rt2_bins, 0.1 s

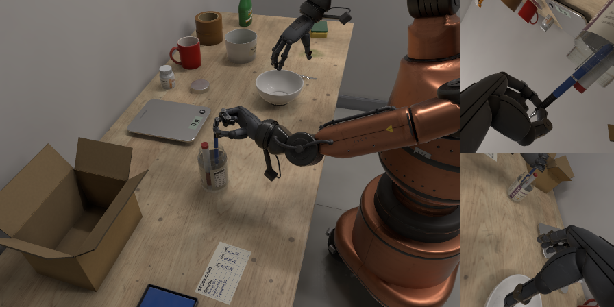R 413 -252 193, 0 0 -100, 100 0 0, 81, tips 13 -10 103, 18 89 104, 3 90 105, -11 90 102. L 722 -115 190, 91 -40 1, 40 91 -4, 1, tips 14 -29 91, 16 -46 91, 5 -38 54, -8 -36 48. Camera 958 511 722, -30 -67 -68, -89 45 -5

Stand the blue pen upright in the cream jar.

0 128 128 128 128 128 128 0 128 128 128 128 128 128 128 128 128 128 128 128 128 128 119 128 128 128 255 128 128 128 128 128 128 128 128 128 128 128 128
